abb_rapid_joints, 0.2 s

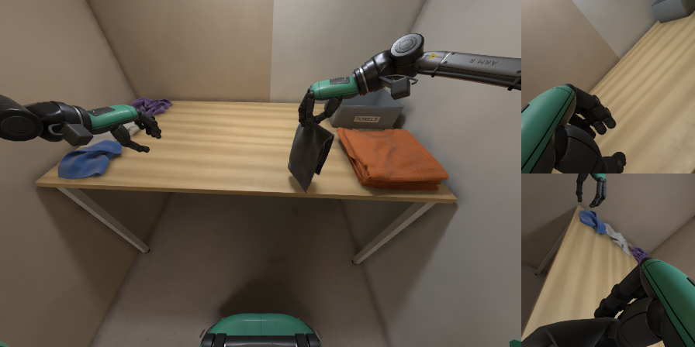R joints 118 51 -112 87 -31 51 117, 558 -125 254, 9 28 -96, 21 93 29, 0, tips -1 35 122, 21 43 123, 4 54 129, -13 53 124, -28 49 110. L joints 38 89 -29 119 82 -35 9, 521 294 225, 32 -14 -94, -85 40 -35, 31, tips 15 -24 124, 21 -69 125, 4 -69 125, -13 -70 122, -28 -72 109. Torso joints 245. Base. Head 0 39. Camera 139 0 498, 69 0 -72, 0 -100 0
T_ROB_R: MoveAbsJ [118.0,51.3,-111.5,86.5,-31.2,51.1,116.7], vmax, fine, tool0;
T_ROB_R: g_MoveTo 0.0;
T_ROB_R: Set_thumb [-1.0,34.7,122.2];
T_ROB_R: Set_index [20.7,43.4,123.1];
T_ROB_R: Set_middle [3.6,53.7,128.9];
T_ROB_R: Set_ring [-13.2,53.5,124.2];
T_ROB_R: Set_little [-27.9,48.7,109.6];
T_ROB_L: MoveAbsJ [37.9,89.4,-29.2,119.5,82.0,-34.6,9.0], vmax, fine, tool0;
T_ROB_L: g_MoveTo 30.6;
T_ROB_L: Set_thumb [15.3,-23.7,124.1];
T_ROB_L: Set_index [20.6,-69.1,124.9];
T_ROB_L: Set_middle [4.0,-69.5,125.0];
T_ROB_L: Set_ring [-12.8,-69.7,121.9];
T_ROB_L: Set_little [-27.9,-72.2,109.0];
Set_torso [245.3];
Set_base [0.0,0.0,0.0];
Set_head [0.1,39.0];

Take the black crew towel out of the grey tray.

T_ROB_R: MoveAbsJ [115.6,56.2,-110.4,92.5,-29.3,41.6,117.6], vmax, fine, tool0;
T_ROB_R: g_MoveTo 0.2;
T_ROB_R: Set_thumb [20.5,79.8,99.0];
T_ROB_R: Set_index [17.6,23.8,110.8];
T_ROB_R: Set_middle [5.5,34.2,118.1];
T_ROB_R: Set_ring [-11.2,42.2,118.9];
T_ROB_R: Set_little [-27.8,48.6,109.6];
T_ROB_L: g_MoveTo 30.7;
T_ROB_L: Set_thumb [15.3,-23.8,124.1];
T_ROB_L: Set_index [20.6,-69.2,124.8];
T_ROB_L: Set_middle [4.0,-69.4,125.1];
T_ROB_L: Set_ring [-12.8,-69.6,122.0];
Set_base [-0.2,0.3,0.0];
